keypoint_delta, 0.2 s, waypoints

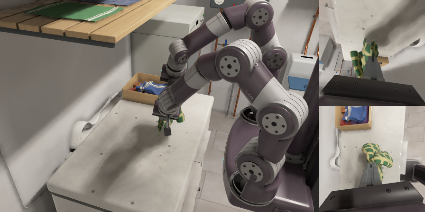R 54 542 965, -11 91 40, 98 16 -9, 3. L 32 609 863, -7 76 65, -98 -17 9, 2. Base. Camera 812, 1 54 84, 100 -2 0

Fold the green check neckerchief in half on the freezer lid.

R499501505495492516504494516 L503511510501488514492487516 B500500500
